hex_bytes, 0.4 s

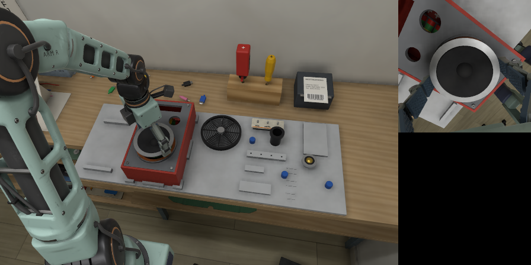R -202 725 487, 0 100 0, 64 0 -77, 119. Base. Camera 862, -7 82 57, 100 9 0

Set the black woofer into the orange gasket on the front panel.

8017FA83980080080033F800800800
